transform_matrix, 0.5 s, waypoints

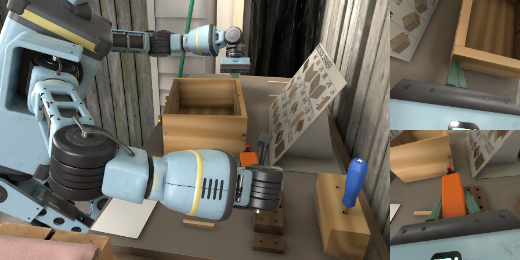R 513 -425 90, 25 85 -46, 96 -26 5, 42. L 646 84 105, -15 -59 -80, -97 26 0, 0. Base. Camera 242 -1042 551, 19 87 -46, 98 -22 0
right matrix: 0.076 0.965 0.253 0.513 0.461 -0.259 0.849 -0.425 0.884 0.052 -0.464 0.090; gripper: 0.042
left matrix: -0.209 -0.966 -0.154 0.646 -0.768 0.259 -0.585 0.084 0.605 -0.004 -0.796 0.105; gripper: 0.000
base: 0.000 0.000 0.000

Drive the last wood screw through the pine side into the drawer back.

right matrix: 0.078 0.967 0.244 0.516 0.444 -0.253 0.860 -0.411 0.893 0.042 -0.449 0.092; gripper: 0.032
left matrix: -0.215 -0.962 -0.165 0.641 -0.750 0.272 -0.603 0.072 0.625 -0.006 -0.781 0.105
